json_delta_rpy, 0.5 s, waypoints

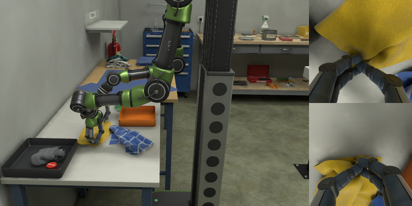R 454 -114 28, 0 0 -100, -92 -38 0, 0, tips 0 -5 145, 12 4 146, -12 5 147. L 443 119 17, 0 0 -100, -62 -78 0, 0, tips 0 2 143, 12 -6 146, -12 -3 146. Base. Camera 164 1305 686, 0 -93 -37, -100 -1 1

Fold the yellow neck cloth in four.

{"right": {"thumb": {"thumb_x": 0.0, "thumb_y": 19.2, "thumb_z": -10.9}, "index": {"index_x": 0.0, "index_y": -16.4, "index_z": -8.2}, "middle": {"middle_x": 0.0, "middle_y": -16.9, "middle_z": -8.9}}, "left": {"position": {"x": -11.0, "y": 5.3, "z": -1.6}, "rotation": {"roll": 0.1, "pitch": 0.3, "yaw": 0.0}, "thumb": {"thumb_x": 0.0, "thumb_y": -15.8, "thumb_z": -9.2}, "index": {"index_x": 0.0, "index_y": 14.1, "index_z": -7.1}, "middle": {"middle_x": 0.0, "middle_y": 16.1, "middle_z": -8.0}}, "base": {"forward": 0.3, "left": 0.0, "turn_left": 0.0}}
